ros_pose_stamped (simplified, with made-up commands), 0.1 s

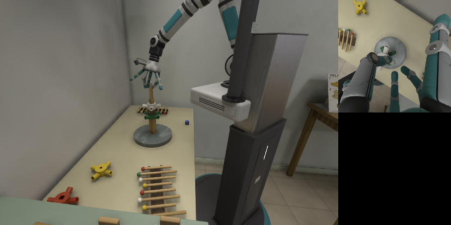R 446 303 321, -2 31 -95, 42 -86 -29, 31, tips 0 -24 146, 110 -35 132, 14 19 146, -13 19 146, -113 -37 129. Base. Camera -415 747 576, 75 -52 -41, -57 -82 0
pose: {position: {x: 0.4459, y: 0.3029, z: 0.3206}, orientation: {x: -0.964, y: -0.214, z: -0.025, w: 0.156}}
gripper: {position: 0.0311}
thumb: {thumb_x: 0.0000, thumb_y: -0.0239, thumb_z: 0.1465}
index: {index_x: 0.1097, index_y: -0.0355, index_z: 0.1321}
middle: {middle_x: 0.0140, middle_y: 0.0192, middle_z: 0.1463}
ring: {ring_x: -0.0134, ring_y: 0.0187, ring_z: 0.1462}
little: {little_x: -0.1126, little_y: -0.0368, little_z: 0.1293}
base: {forward: 0.0000, left: 0.0000, turn_left: 0.000}

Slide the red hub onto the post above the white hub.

pose: {position: {x: 0.4544, y: 0.3208, z: 0.3413}, orientation: {x: -0.915, y: -0.379, z: -0.024, w: 0.132}}
gripper: {position: 0.0318}
thumb: {thumb_x: 0.0000, thumb_y: -0.0243, thumb_z: 0.1466}
index: {index_x: 0.1117, index_y: -0.0365, index_z: 0.1301}
middle: {middle_x: 0.0146, middle_y: 0.0199, middle_z: 0.1461}
ring: {ring_x: -0.0138, ring_y: 0.0192, ring_z: 0.1464}
little: {little_x: -0.1129, little_y: -0.0370, little_z: 0.1290}
